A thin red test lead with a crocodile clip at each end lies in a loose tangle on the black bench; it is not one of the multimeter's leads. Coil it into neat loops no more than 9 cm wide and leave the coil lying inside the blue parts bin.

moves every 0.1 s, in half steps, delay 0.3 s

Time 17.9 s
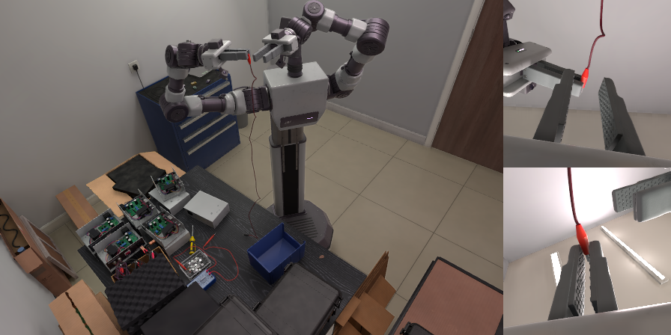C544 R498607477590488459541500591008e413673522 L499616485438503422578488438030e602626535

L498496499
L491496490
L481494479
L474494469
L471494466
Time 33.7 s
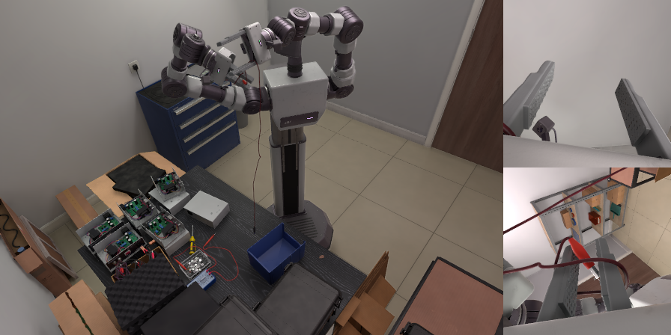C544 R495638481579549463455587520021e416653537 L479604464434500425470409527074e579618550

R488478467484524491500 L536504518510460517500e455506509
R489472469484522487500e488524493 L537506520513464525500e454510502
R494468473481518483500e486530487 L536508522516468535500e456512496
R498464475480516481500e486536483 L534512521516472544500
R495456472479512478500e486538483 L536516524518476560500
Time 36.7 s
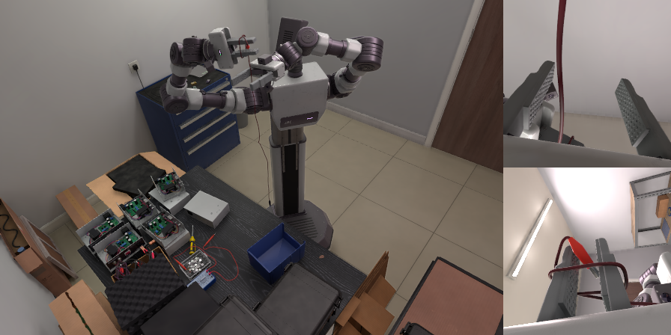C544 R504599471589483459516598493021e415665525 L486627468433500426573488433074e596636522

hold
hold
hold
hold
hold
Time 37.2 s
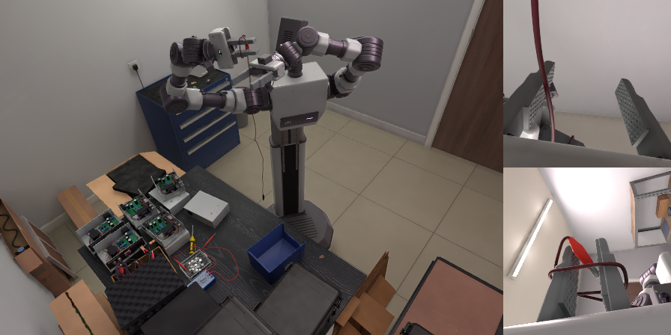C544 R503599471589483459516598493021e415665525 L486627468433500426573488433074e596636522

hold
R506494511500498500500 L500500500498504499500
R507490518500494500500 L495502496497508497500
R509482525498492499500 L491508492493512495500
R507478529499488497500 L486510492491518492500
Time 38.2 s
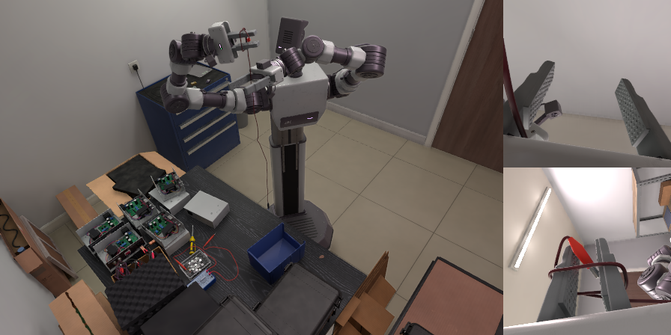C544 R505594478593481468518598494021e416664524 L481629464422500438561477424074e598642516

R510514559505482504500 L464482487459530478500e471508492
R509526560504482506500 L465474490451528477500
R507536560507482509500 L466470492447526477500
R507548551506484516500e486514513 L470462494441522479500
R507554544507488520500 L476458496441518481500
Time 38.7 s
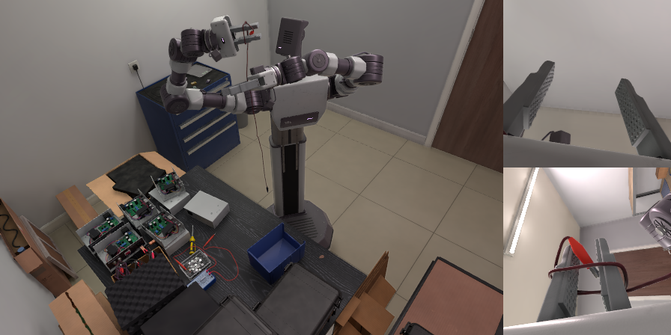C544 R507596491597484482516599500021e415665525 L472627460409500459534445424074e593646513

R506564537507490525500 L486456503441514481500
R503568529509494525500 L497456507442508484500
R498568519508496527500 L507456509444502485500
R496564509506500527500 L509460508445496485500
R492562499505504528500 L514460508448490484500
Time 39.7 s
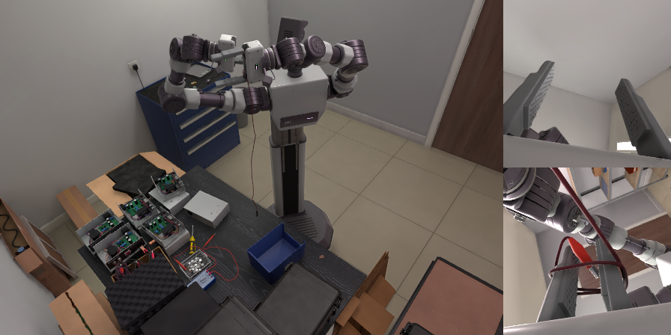C544 R505625498597522487479597512021e411666531 L468609460406500465501400498074e582635523

R478540456500520530500 L530482511469464480500
R475534450499522528500 L531486513473460482500
R473524445498524525500e522452516 L532490516478458484500
R473516447495526522500 L537494516484456487500
R477504451493526512500 L539496516491456490500e469478557
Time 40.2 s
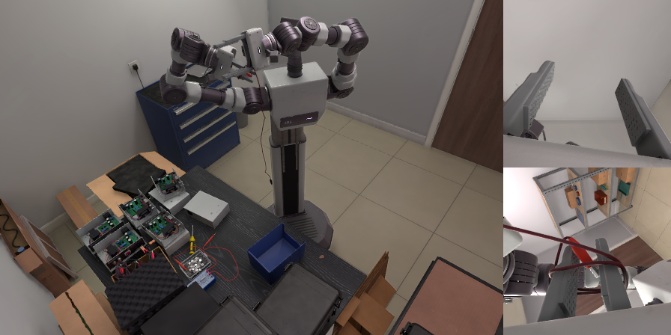C544 R498636488586544475460590518021e415657533 L474604462419500441481405525074e583623539

R483496458490526504500 L539500515497456497500e466490538
R486488461486526496500 L538500512503458503500e463498521
R488484462484526491500 L538502512507458509500e457502514
R488478467483522488500 L538504514510462517500e454506506
R491472470482520486500 L535506519513464525500e454510502
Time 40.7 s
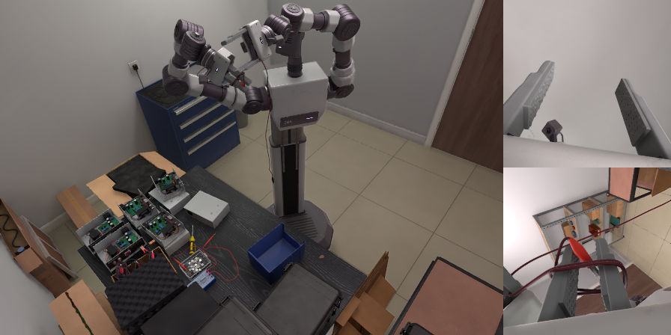C544 R493637477575549455456587521021e417652536 L482604465445499416467408522075e576618552

R494468473482518481500 L536508522516468535500e455512498
R498464475481518479500 L535512526516470544500e458510502
R497458472480514476500e485538485 L537516526519476558500e468508504
R494450467478510475500e488538477 L535522530520480571500e480504502
R498444469478506471500e491540475 L534530528521486589500e496502500
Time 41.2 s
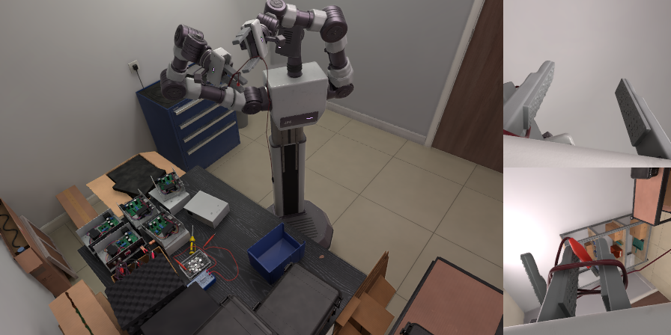C544 R491631469571532437470594514021e413658536 L490606468471499404486401505075e567619553

R505436474478502469500 L528536525523492603500e507496505
R511432485480498470500 L522542520526502613500e524494499
R516430494481494472500 L516546520527510616500e539494490
R527432503484488476500 L506548511526518607500e551504463
R536434507488482477500 L497548503527526594500e556516439
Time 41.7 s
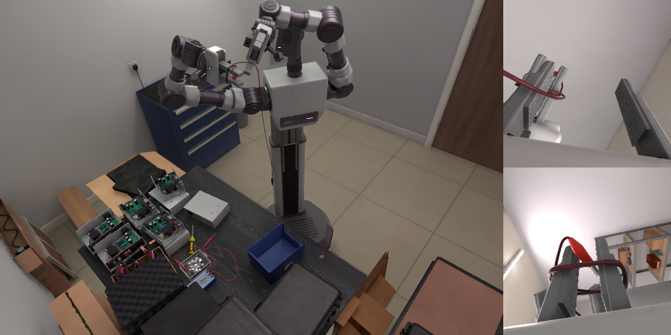C544 R490616461572502431495600497021e412665532 L496614474479500402565425486074e569619554

R542438514493478482500 L483546488527534575500e565532413
R543446521496474485500 L473540477523540553500e570548397
R540456534497472488500 L464528472518544534500
R535470541497472492500 L462518477511546520500
R527482544500474496500 L463508484503542508500
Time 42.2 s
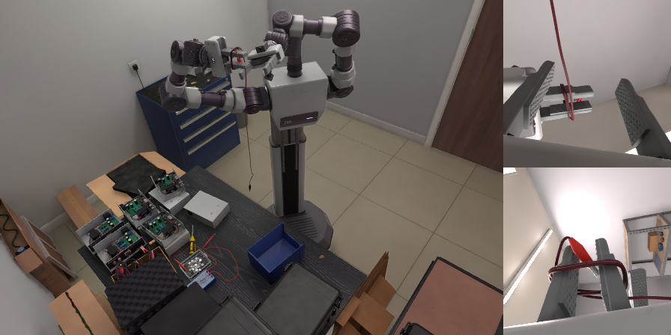C544 R498603463580486442510599490021e414665527 L494624473459500409589480459074e583623539

R521490542500478500500 L471500492496536498500
R512496529500486500500 L481496498494522498500
L492496503496510498500
R501498507
L502496505
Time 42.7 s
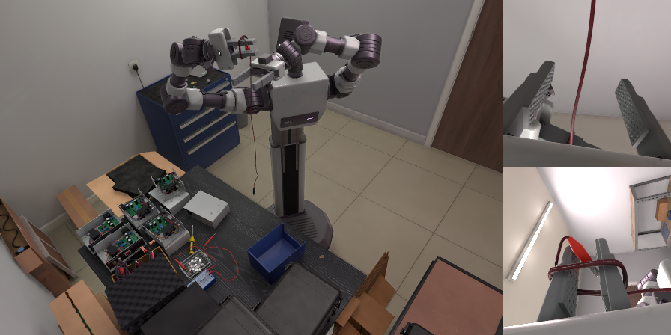C544 R504599471589483459515599493021e415665525 L486627468433500425574489434074e595635523

hold
hold
hold
R505498504
L502498505
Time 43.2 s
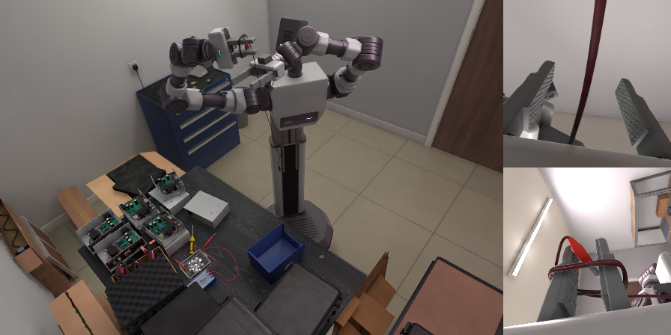C544 R503599471590482459516598493021e415665525 L486627468433500426573488433074e596635522

hold
hold
hold
hold
hold
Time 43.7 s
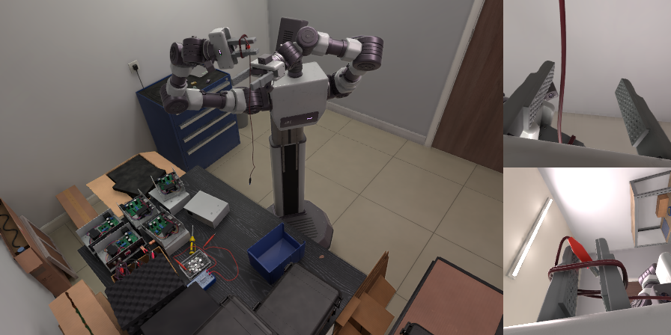C544 R504599471590482459516598493021e415665525 L486627468433500426573488433074e596635522

hold
hold
hold
hold
hold
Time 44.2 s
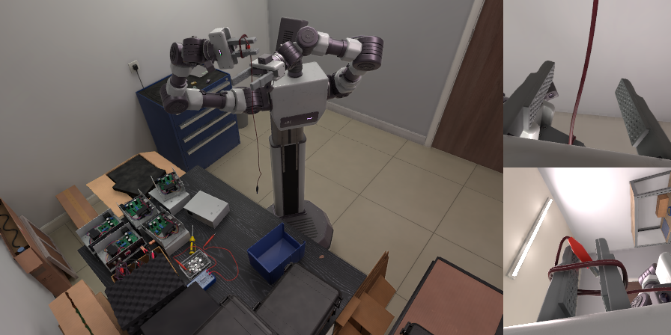C544 R504599471590483459516598493021e415665525 L486627468433500426573488433074e596635522

hold
R506494511500498500500 L500500500498504499500
R507490518500496500500 L494502498497508497500
R508482527501492498500 L490506493494512493500
R507478529499490497500 L484510491491518492500
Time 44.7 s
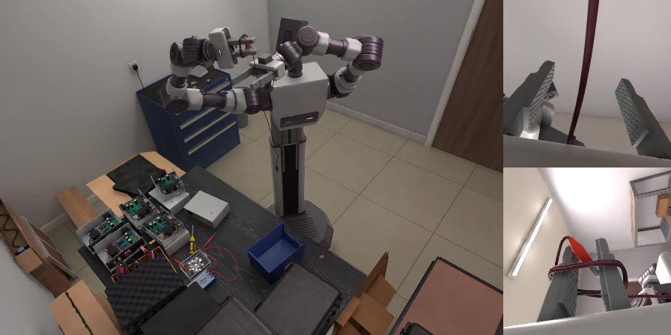C544 R504599472590482459516598493021e415665525 L485627468432500427573488433074e596636522

R508476536499486497500 L479512489487524490500
R510478543501484498500 L474510485484526487500e508534471
R511484550503482499500 L470504485478530484500e499528476
R511492557502480501500 L467496486471530481500
R509504560501480503500 L465488490466532479500
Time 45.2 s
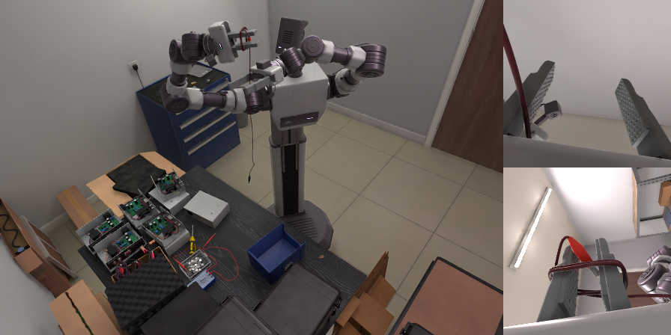C544 R505594478593481468518598495021e416664524 L481629465422500438561477424074e598642516

R509514560502480505500 L463482489459530478500
R507524560504482506500 L465474490451528477500
R506536557506482511500 L465470491445526476500
R506548553508486517500 L470462494441524479500
R506556546508488521500 L475458498441520481500
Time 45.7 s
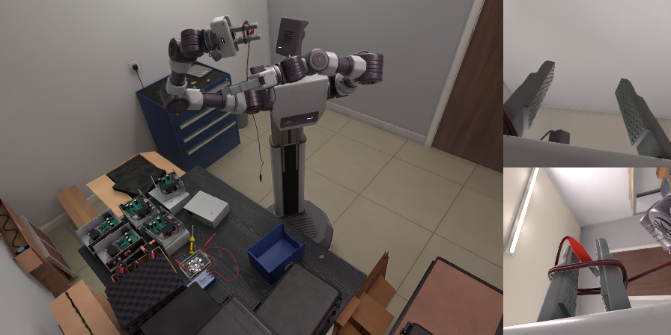C544 R507596491597484482516599500021e415665525 L472627461409500459534445423074e593646513

R506562537508490523500 L488456503441514481500
R502566527507492525500 L498456506442506482500
R498568519506496527500e490502518 L506456507444500485500
R496564509505500528500 L509460508445496485500
R491562501505506528500 L513462510448492484500
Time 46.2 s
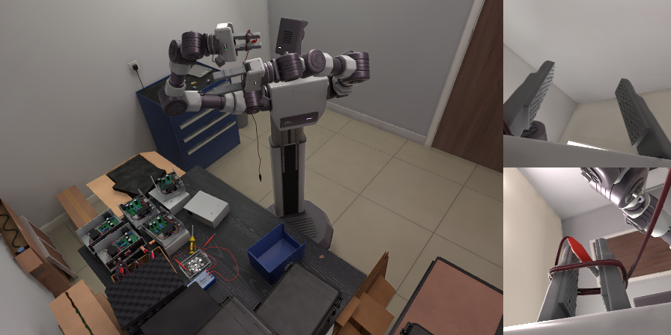C544 R507610500600500491500600507021e412668527 L466618459404501473512411456074e583643516

R489560491506508527500 L515464511450486485500e494462539
R486558483503512528500 L518466510452480484500e497456547
R482554475502512527500 L519470510453476482500
R479550467501516529500 L523472512458470480500
R478548460502518531500 L525478513463466480500
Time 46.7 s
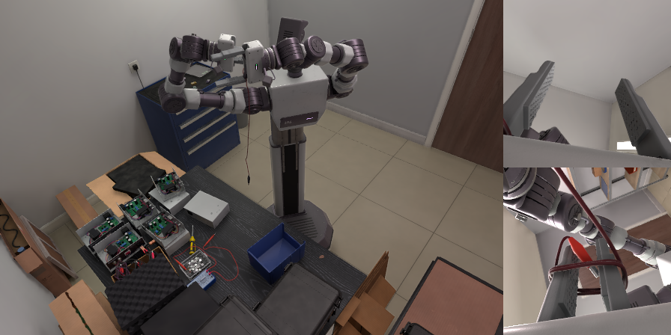C544 R504626498596525486477597513021e412666531 L469608460407500463499400502074e582634524

R478540456500520530500 L527480514468464482500
R477532453499522528500 L529486513473462482500
R474524448498524525500 L535490515478458484500
R473516445495526522500 L537494516484456487500
R479504452493526512500 L539496515492456492500e472478555
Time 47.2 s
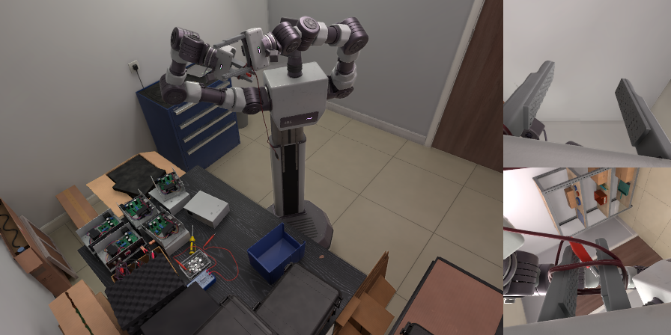C544 R498636489586544475460590517021e415657533 L474604462419500441481405525074e582623540

R485496459490526504500 L538500514497456497500e467488536
R488488462486526496500 L538502512503458503500e463498521
R487484464483524493500 L536504513508460508500e457502514
R488478467483524488500 L537504516510460517500e454508506
R493472471482520486500 L535504519513462525500e452510499
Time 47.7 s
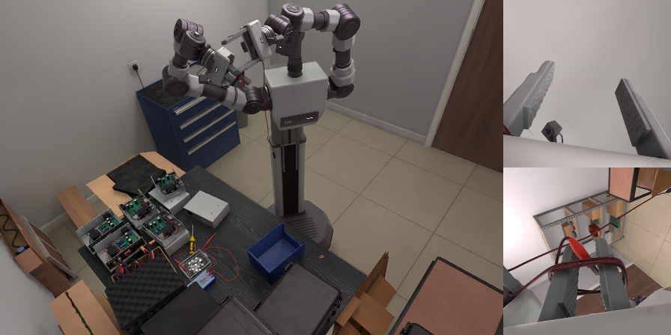C544 R493637476574547453457588521021e417652535 L483604465448499415467408521075e577617553

R497468477481518483500 L534510521514468534500e456514492
R499464478480516481500 L534512523516472544500e459514494
R497458472479514478500 L536518524518476560500e469508502
R494452467478510475500 L536522528521480574500e478504506
R496444468479506472500 L535528530521486589500e496500500
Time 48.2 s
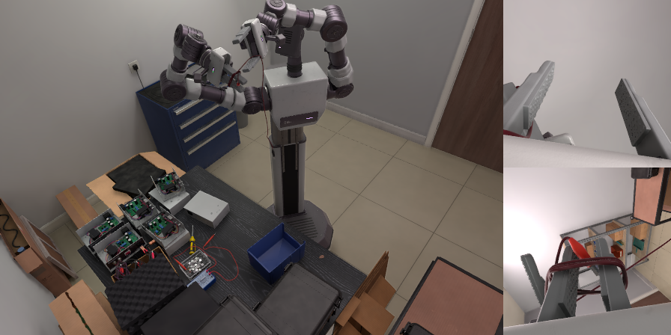C544 R490631470571532437470594514021e414658535 L490605469471499404486401505074e568619553

R500438470479504467500 L532534531523492603500e510496502
R509434480481496468500 L525542528526502613500e530492500
R519432491484492471500 L516548518527510616500e539492495
R527430498487488475500 L507550509528518608500e551500472
R536432507490484478500 L495550502528526592500e558512444
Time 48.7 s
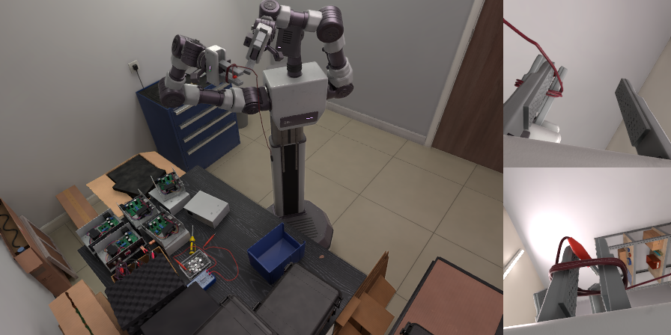C544 R490618462572504431492600498021e411664533 L496613474481499402557419489074e569619554

R541440515491478481500 L483546488526534572500e566532411
R543446522494474484500 L472540479522540555500e571548395
R539458532496472490500 L463528474517544536500e573558396
R535470541499472493500 L460518476511546520500e570562408
R527482544500474496500 L464506482503542508500e557558427
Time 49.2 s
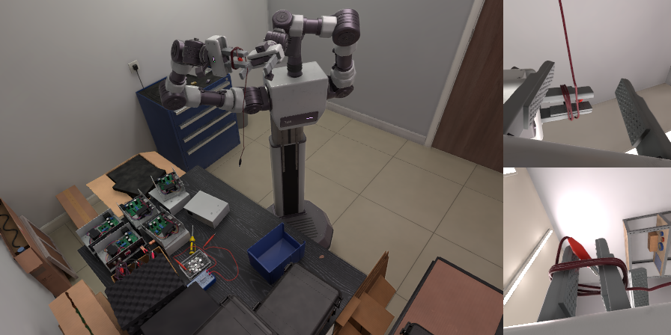C544 R498603464580486442511599490021e413664529 L494624473459500409589480460074e583623539

R521488542499478497500 L471500492498536499500
R512494529500486500500 L483496499495524496500
L492496503
hold
hold
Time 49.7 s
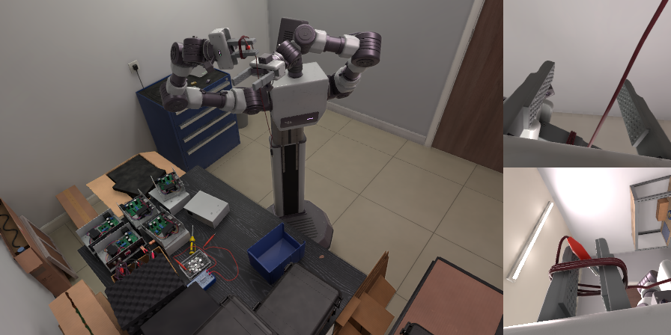C544 R504599471589483459516598493021e415664527 L486627468433500425574489434074e596634524

hold
hold
hold
R505498504
hold
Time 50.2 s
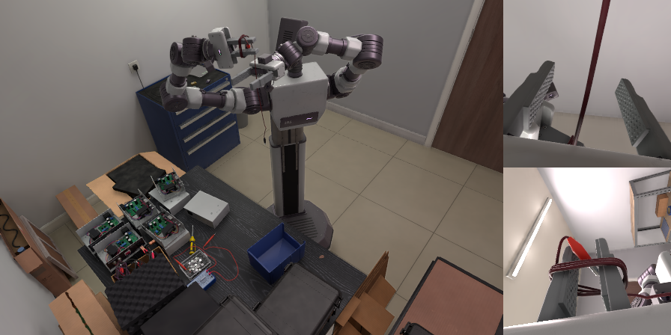C544 R503599471590483459516599493021e415664527 L486627468432500426573488433074e596635523

hold
hold
hold
hold
hold
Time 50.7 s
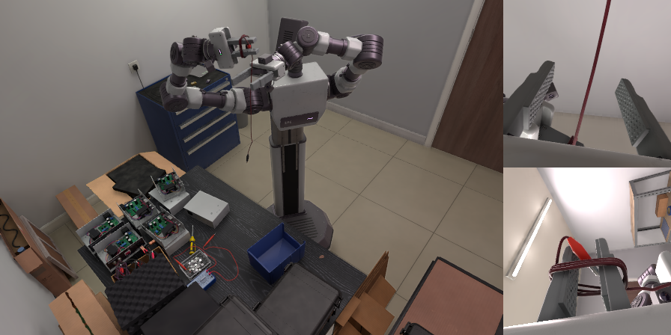C544 R504599471590483459516599493021e415664527 L486627468432500426573488433074e596635523

R504496510500498500500 L500500500498502499500
R506490518498496499500 L494502498496506498500
R506482527499492497500 L490506493493512495500
R507478529499490497500 L484510491492518492500
R508476536501486498500 L479512487488524488500
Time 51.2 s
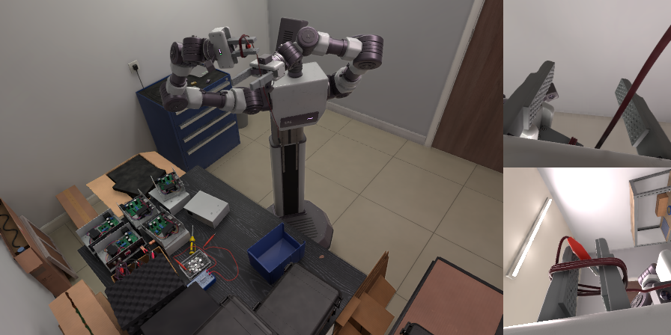C544 R504598473590483460516598493021e415664527 L485627468431500427572487432074e596635523

R510476543501484498500 L475510487484528487500
R510484552500482500500 L471502486477530484500
R511494557502480501500 L467494486471530481500
R509504560503480503500 L464488487465530481500e479518482
R507514560505480504500 L463484489459530478500
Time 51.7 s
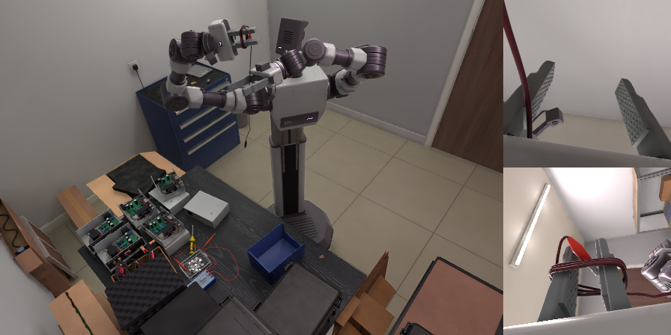C544 R505593481594481470518598495021e416663526 L479630464419500442556472422074e598643516

R505526559504482506500 L465474490451528477500
R506538557504484510500 L466468492445526476500
R506546553506486516500 L470462494441522479500
R506556546508486521500 L475460498441520479500
R504562536508490523500 L486456503442514482500
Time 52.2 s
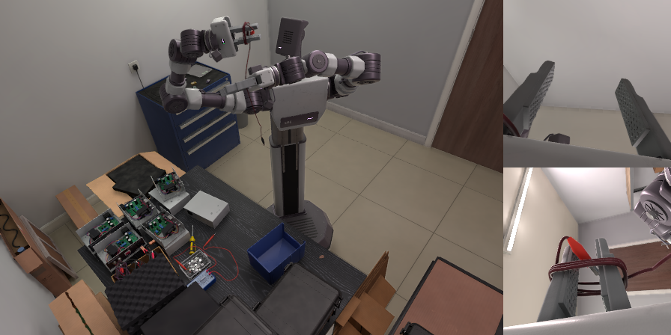C544 R506598494598486484515599501021e413666527 L470625460407500463529437428074e591645514

R502566527507494525500 L498454506442508484500
R499566517506498527500 L506456507444502485500
R496564509507500529500 L511460509445496485500
R494560499505504528500 L513462510448490484500e490466533
R491558492504508526500 L515464511450486485500e494460539
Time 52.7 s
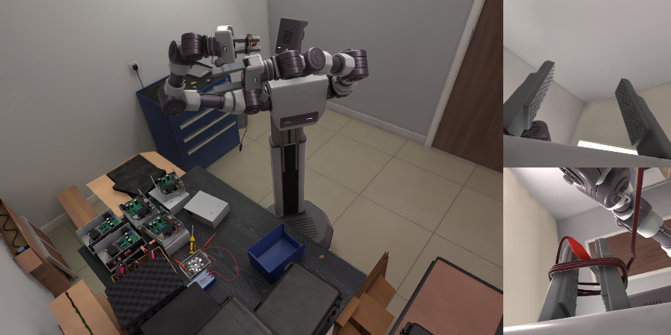C544 R506613501599505491496600508021e411668529 L466616459404500473510407465074e582641517

R486556483504510526500 L517466512451480483500e498456545
R480554476503512528500 L519470512455476483500
R479550467502516531500 L521474511458470480500
R479546463500518530500 L526478511463466480500
R478540456500522530500 L529480513467464481500
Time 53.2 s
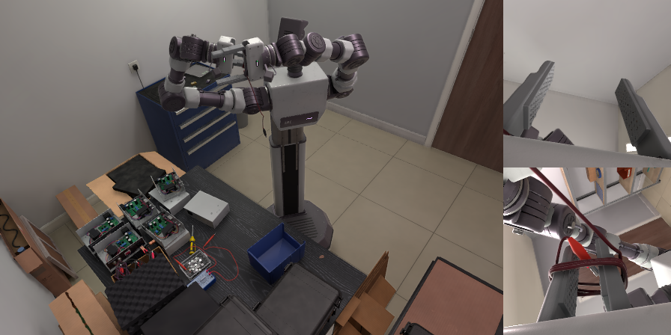C544 R503627497595527486475596513021e411665532 L469607461408500461497400506074e583631527

R475532452499522528500 L531484513473462482500
R474524448498524525500 L533490514480458485500
R474516448496524520500 L537494516486456487500e474470565
R479506452493526512500 L537498516491456492500e472482551
R483496458490526504500 L538500514497456497500e468490534
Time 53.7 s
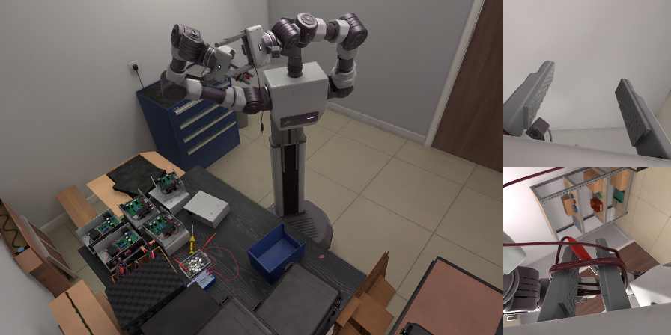C544 R496637486583547471457588519021e416654535 L476603463424500435477407527074e581620544

R488488462486526498500 L538502512503456503500e460496522
R489484465483526493500 L538502514507458509500e457502514
R493478466483524488500 L537506516510462517500e454508506
R494474469482520486500 L537506520513464525500e452512501
R498470473481518483500 L534508521516466535500e453512497
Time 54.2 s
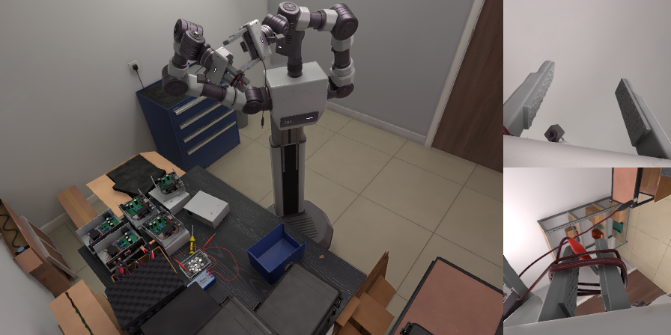C544 R491636475573545449459589520021e416653536 L485604466454499411468407517075e575617553

R499466476480516481500 L534510521516470544500e455510503
R497458472480514476500e485536485 L535516526518476560500e467506506
R494450467478510475500e488538477 L535522530519480573500e483502510
R498442469477506473500e490538478 L533528529521486589500e496502498
R507436475478502471500e491532485 L528536525521492603500e508498497
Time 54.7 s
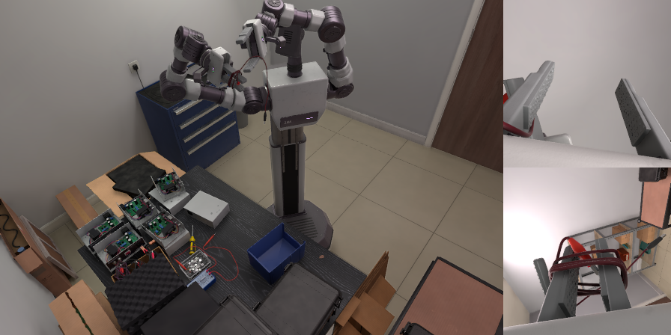C544 R490629468570527434474596511021e413659536 L491606470475500403496400501074e566619553

R513434484480498470500e492528488 L524544521526502613500e524496495
R518432493484492471500e497520488 L516546518527510616500e538498483
R528432501487486475500e502510486 L507548509528518608500e549508456
R534432506488482477500 L497548503527526594500
R542440514491478481500 L483544488525534574500
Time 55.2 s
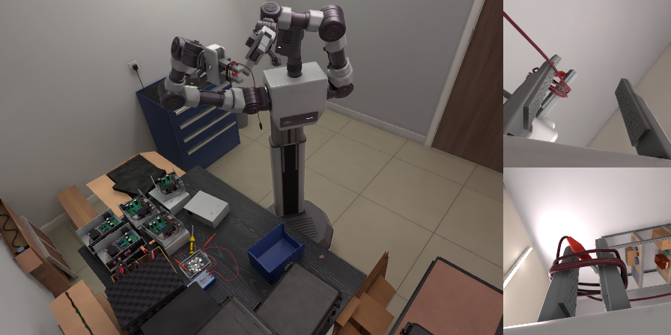C544 R491615462573499432497600496021e412665531 L497615475478500402571432484074e571618553

R543446522494476484500 L473540477523540553500
R540458534496474490500 L463530474518544534500e569562395
R534470543499472493500 L460518476511546520500e566568402
R527482544500474496500 L463506484503542508500
R520490539501478498500 L471500492498536499500
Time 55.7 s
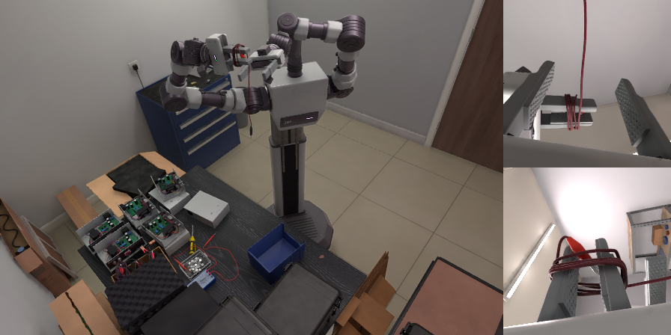C544 R500601465583484446513599490021e414664527 L492626471452501412587486452074e587626533

R512494527500486500500 L481496498495522496500
R506496516 L492496503496510498500
hold
hold
hold
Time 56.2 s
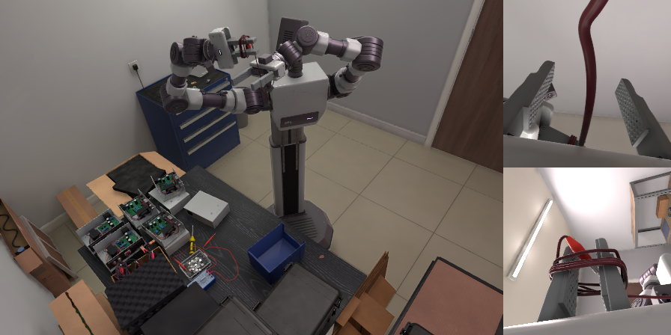C544 R504599471589483459516598493021e415665525 L486627468433500426574489433074e595636522

hold
hold
hold
L503498503
hold
